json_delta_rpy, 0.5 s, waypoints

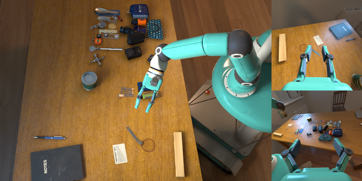R 450 -53 284, 41 86 -31, 87 -47 -14, 96. L 301 623 195, -24 77 -59, 92 37 11, 34. Camera 49 1058 1239, 27 -40 -88, -76 -65 6

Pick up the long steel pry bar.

{"right": {"position": {"x": 0.4, "y": 0.3, "z": -0.2}, "rotation": {"roll": 0.0, "pitch": 0.0, "yaw": 0.1}}, "left": {"position": {"x": -22.4, "y": 45.1, "z": -77.6}, "rotation": {"roll": 1.6, "pitch": 8.3, "yaw": 33.1}}}
